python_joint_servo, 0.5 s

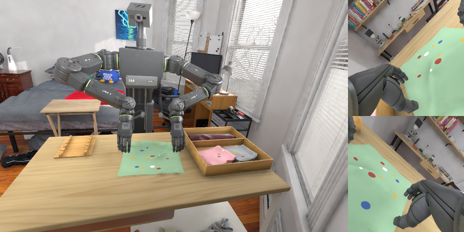R joints 86 31 -119 112 32 -70 109, 497 -91 45, 3 -1 -100, 99 -10 3, 52, tips 13 7 105, 18 72 105, 3 71 105, -10 72 102, -23 74 92. L joints 74 43 -103 110 29 -61 83, 520 126 44, 3 0 -100, -99 10 -3, 51, tips 13 -7 105, 18 -71 105, 4 -71 105, -11 -72 102, -23 -73 91. Torso joints 733. Base. Camera 1226 -97 499, -89 26 -37, 25 96 8
right.servo_j([1.505, 0.540, -2.083, 1.958, 0.556, -1.225, 1.903])
right.gripper.move(0.052)
right.move_thumb(0.013, 0.007, 0.105)
right.move_index(0.018, 0.072, 0.105)
right.move_middle(0.003, 0.071, 0.105)
right.move_ring(-0.010, 0.072, 0.102)
right.move_little(-0.023, 0.074, 0.092)
left.servo_j([1.288, 0.750, -1.798, 1.916, 0.502, -1.067, 1.444])
left.gripper.move(0.051)
left.move_thumb(0.013, -0.007, 0.105)
left.move_index(0.018, -0.071, 0.105)
left.move_middle(0.004, -0.071, 0.105)
left.move_ring(-0.011, -0.072, 0.102)
left.move_little(-0.023, -0.073, 0.091)
torso.move(0.733)
base.move(0.000, 0.000, 0.000)

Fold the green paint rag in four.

right.servo_j([1.453, 0.518, -2.085, 1.873, 0.529, -1.176, 1.899])
right.move_index(0.017, 0.072, 0.105)
right.move_middle(0.003, 0.072, 0.105)
left.servo_j([1.267, 0.726, -1.825, 1.838, 0.481, -1.003, 1.448])
left.gripper.move(0.052)
left.move_little(-0.023, -0.073, 0.092)
torso.move(0.732)
